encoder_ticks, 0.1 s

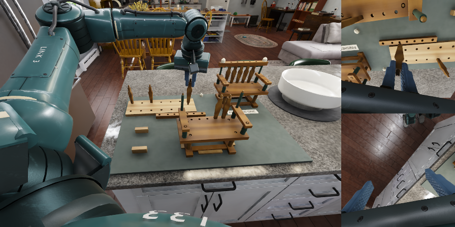R joints 155 63 -117 103 -55 115 -139, 337 -333 407, 0 0 -100, 0 100 0, 110. L joints 116 47 -112 90 94 -80 62, 550 283 223, 24 10 -97, -34 94 1, 12. Torso joints 484. Base. Head 36 41. Camera 98 50 501, 61 44 -65, 59 -81 0
3811,2762,718,3219,1424,3354,468,110,3366,2578,774,3077,3117,1135,2749,12,484,0,0,2048,2456,2513

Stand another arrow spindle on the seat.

3811,2763,718,3219,1424,3354,468,110,3369,2498,774,3092,3132,1111,2949,0,485,0,0,2048,2457,2513
